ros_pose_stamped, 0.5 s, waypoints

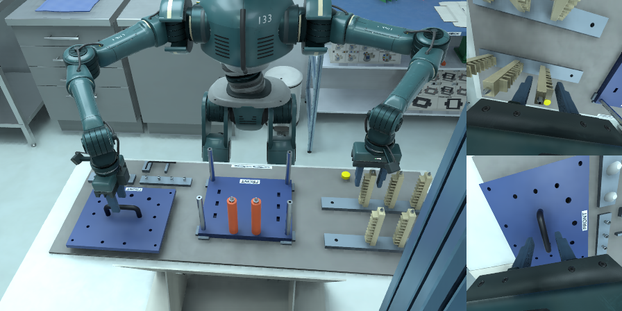R 547 -309 98, 0 0 -100, -100 0 0, 42. L 448 356 111, 0 0 -100, -1 -100 0, 46. Base. Camera 1233 100 901, -74 -10 -67, -10 99 -4
right_pose: {position: {x: 0.5468, y: -0.3090, z: 0.0975}, orientation: {x: -0.708, y: 0.706, z: -0.001, w: 0.000}}
right_gripper: {position: 0.0423}
left_pose: {position: {x: 0.4477, y: 0.3559, z: 0.1107}, orientation: {x: 1.000, y: -0.005, z: 0.000, w: 0.002}}
left_gripper: {position: 0.0461}
base: {forward: 0.0000, left: 0.0000, turn_left: 0.000}

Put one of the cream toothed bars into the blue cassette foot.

right_pose: {position: {x: 0.5470, y: -0.3093, z: 0.0987}, orientation: {x: -0.708, y: 0.706, z: -0.001, w: 0.000}}
left_pose: {position: {x: 0.4477, y: 0.3559, z: 0.1087}, orientation: {x: 1.000, y: -0.005, z: -0.001, w: 0.002}}
left_gripper: {position: 0.0000}
base: {forward: -0.0008, left: 0.0000, turn_left: 0.000}
